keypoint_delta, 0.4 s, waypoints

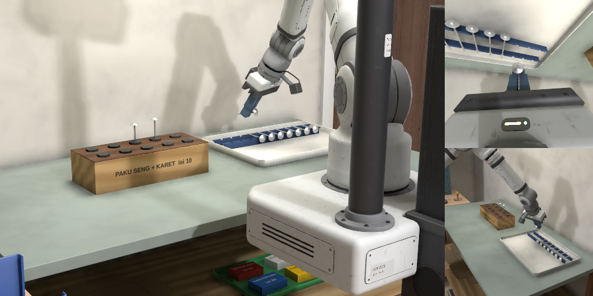R 64 412 1901, -43 85 30, -56 1 -83, 2. Base. Camera 506, 0 26 97, 100 0 0

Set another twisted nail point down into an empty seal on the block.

R483435517521524445538524448 B500500500
